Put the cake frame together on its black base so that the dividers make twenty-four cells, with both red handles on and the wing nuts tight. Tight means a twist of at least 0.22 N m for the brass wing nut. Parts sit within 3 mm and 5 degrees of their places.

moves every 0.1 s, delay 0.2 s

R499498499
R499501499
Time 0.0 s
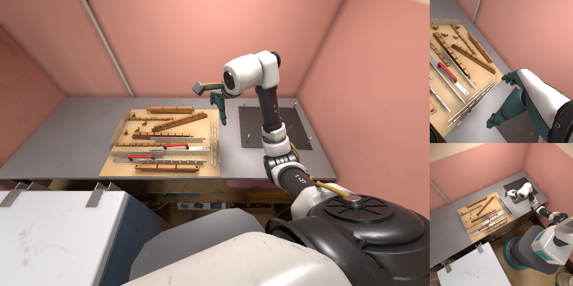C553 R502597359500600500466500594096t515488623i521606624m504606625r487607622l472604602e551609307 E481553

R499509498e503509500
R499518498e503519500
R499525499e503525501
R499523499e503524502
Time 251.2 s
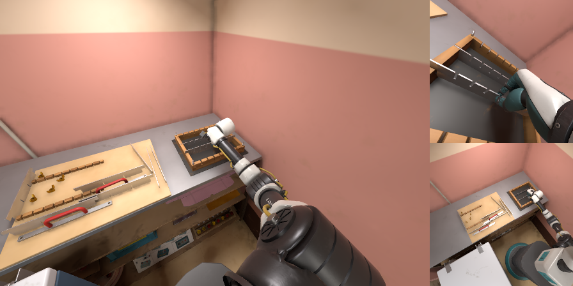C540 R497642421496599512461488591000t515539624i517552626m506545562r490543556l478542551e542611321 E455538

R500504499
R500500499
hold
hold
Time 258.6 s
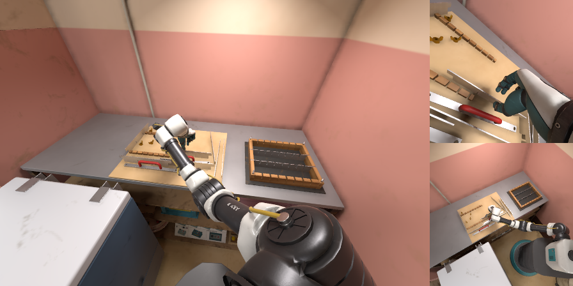C540 R461634405500600500511500599021t515527625i524562626m506564625r490540566l478539560e498611315 E455538

Rt500504499i499498500m500498500r500500499l501500499
Rt500502499i500499500m500499500
Rt500506498i500498499m500497499r500500498
Rt500500501i500501500m500500501r500500501
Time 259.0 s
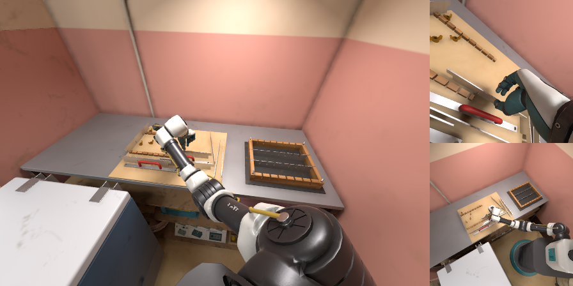C540 R461635405500600500512500599014t515532624i523560625m506561625r490540566l479539559e498611315 E455538

Rt500501500i500499500m500499500r500500501
Rt500504499i500498500m500497499r500500498l500501498
Rt500499501i500501501m500501500r500499500l500500501
Rt500498501r500500501l500500501
R500499499i500502500
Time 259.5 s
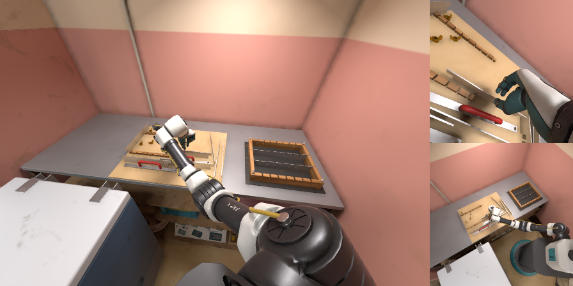C540 R461635405500600500511500599009t515535623i523558625m506559625r490540565l479539558e498611315 E455538

R500503500
R500509501501501500500
R500512502
R499512501
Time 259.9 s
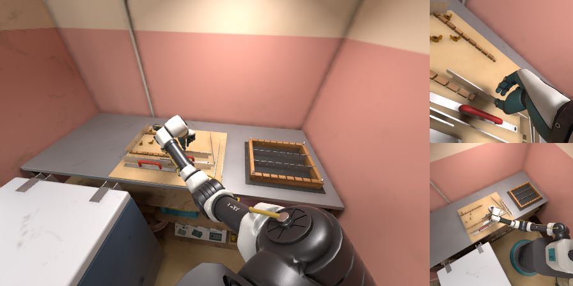C540 R461635406500600500511500599013t515533624i523560625m506561625r490540566l479539559e498611315 E455538

R500510500500500500500
R500509498
R500508498
R500508499
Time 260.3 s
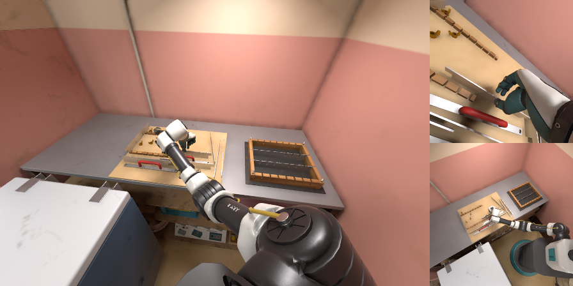C540 R461641407500600500512500599013t515533624i523560625m506561625r490540566l479539559e498612314 E455538

R500506499
hold
hold
Rt500505500i500496500m500495500
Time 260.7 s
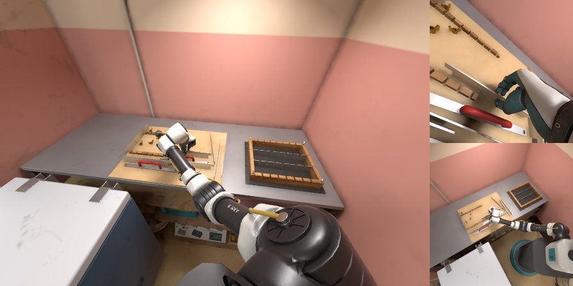C540 R461645407500600500512500599013t515533624i523560625m506561625r490540566l479539559e498613314 E455538

hold
Rt500505500i500496500m500495500
Rt500505500i500496500m500495500
Rt500504500i500496500m500495500
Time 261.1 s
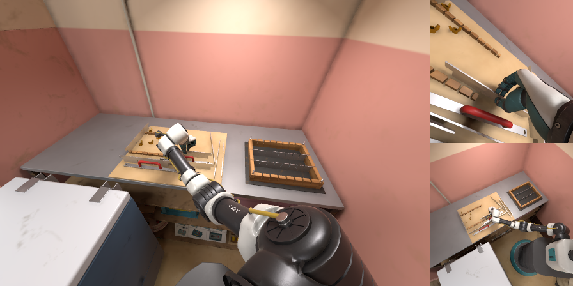C540 R461645407500600500512500599005t515537624i523557625m506557625r490540566l479539559e498613314 E455538

Rt499500500i500495500m500499500
Rt500504499i500499500m500498499
Rt501509497i499499499m500496498r500500497l500500498
Rt501510497
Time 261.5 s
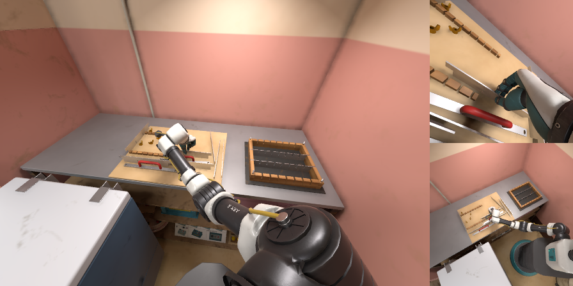C540 R461645407500600500512500599001t515538625i524553626m506554626r490540566l479539559e498613314 E455538

Rt501510497i499497499m499495498r500500497l501500497
Ri500496499r500500497
Rt500508498r500500497l501501498
Rr500500497l500500498
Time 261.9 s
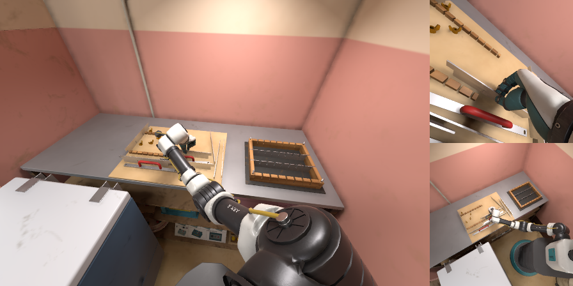C540 R461645407500600500512500599000t515540625i523555626m506554626r490540563l479539557e498613314 E455538

hold
R500495498t501509497r500501498l500501498
R500489498
R500482499
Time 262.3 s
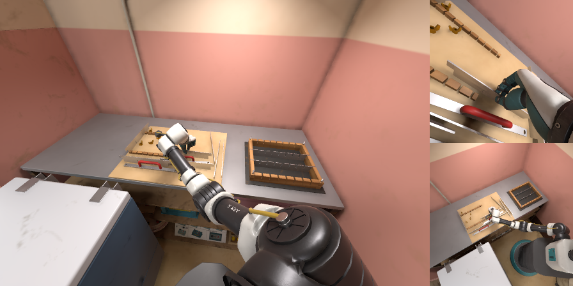C540 R461645407500600500512500599000t515540625i524554626m506554626r490540560l479539554e498613314 E455538

R500476499r500501498l500501499
R500471499
R500465499
R500461499
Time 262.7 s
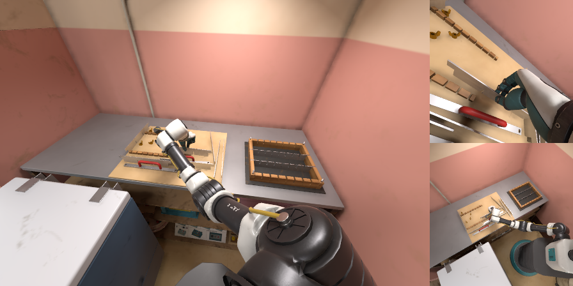C540 R461638406500600500512500599000t515540625i524554626m506554626r490541558l479541553e498612314 E455538

R500460498
R500468498
R500483498
hold
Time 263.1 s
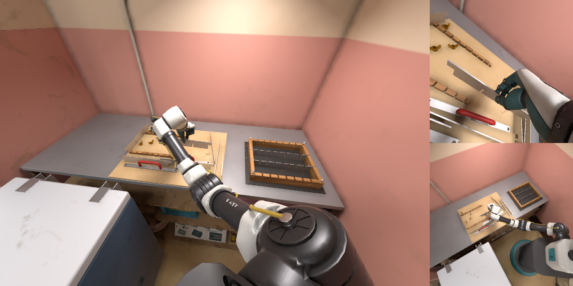C540 R461623406500600500512500599000t515540625i524554626m506554626r490542557l478541552e496608317 E455538

hold
B499500499
B495496489
B487490472
